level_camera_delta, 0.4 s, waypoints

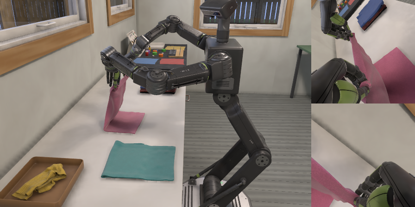R -186 470 1627, -3 100 5, -99 -3 15, 0, tips 17 35 124, 22 51 126, 5 44 124, -13 47 122, -28 49 109. L -218 476 1409, -12 99 1, -11 0 -99, 0, tips 18 -50 122, 22 -66 125, 5 -64 125, -13 -59 122, -27 -62 109. Base. Camera 1534, 0 38 93, 100 0 0

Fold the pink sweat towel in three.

R517522483501497502500t503537481i497477488m500493496r500500500l500500500 L513529483499498502500t502473483i499520493m500510495r500500500l500500500 B500499500
